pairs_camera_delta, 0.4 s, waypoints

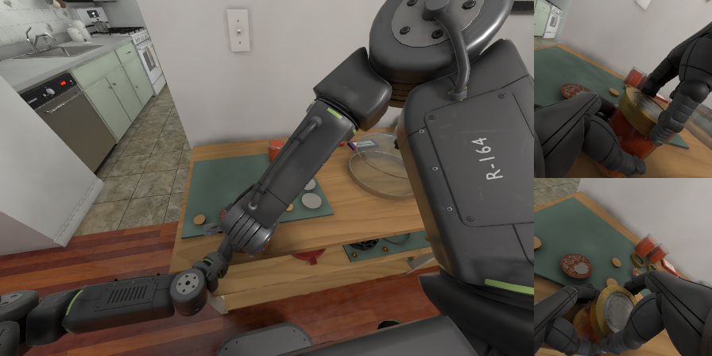R -26 128 469, 0 71 71, 13 -70 70, 67, tips 12 1 105, 20 81 105, 5 81 105, -8 34 51, -18 34 46. L -31 163 507, 90 -1 43, 33 66 -67, 66, tips 12 -1 105, 17 -81 107, 3 -78 106, -11 -78 103, -23 -78 91. Base. Head -11 45. Camera 1282, 0 -71 -71

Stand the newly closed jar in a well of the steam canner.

R: position x=-1 y=+1 z=+0 rotation rx=-0.1 ry=+26.6 rz=+26.6 grip=-14 thumb thumb_x=+2 thumb_y=+37 thumb_z=-5 index index_x=-2 index_y=-21 index_z=+0 middle middle_x=+0 middle_y=-19 middle_z=-2 ring ring_x=+0 ring_y=+1 ring_z=-3 little little_x=+0 little_y=+1 little_z=-2 | L: position x=+0 y=+0 z=+0 rotation rx=+0.1 ry=+0.0 rz=+0.0 grip=-15 thumb thumb_x=+1 thumb_y=-34 thumb_z=-4 index index_x=+0 index_y=+10 index_z=+1 middle middle_x=+0 middle_y=+11 middle_z=-1 ring ring_x=+1 ring_y=+4 ring_z=+0 little little_x=+0 little_y=-1 little_z=+0 | base forward=+0 left=+1 turn_left=+0.0
